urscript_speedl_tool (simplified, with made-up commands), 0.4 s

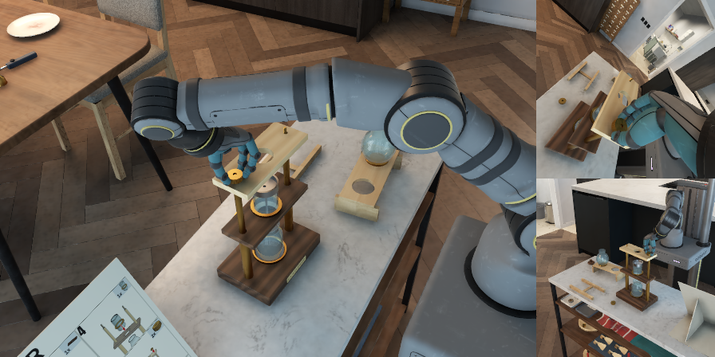R -83 541 585, 0 100 0, 74 0 67, 19, tips 12 23 105, 18 56 106, 3 53 105. Base. Camera 843, -4 69 73, 100 5 0

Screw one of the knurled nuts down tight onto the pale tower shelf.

speedl(in_tool([0.002, 0.000, -0.009, 0.00, 0.00, -1.39]), a=5)
rq_move(159)
set_thumb([0.000, -0.017, 0.000])
set_index([-0.001, 0.020, 0.001])
set_middle([0.000, 0.020, 0.000])
set_base([0.000, 0.000, 0.000])
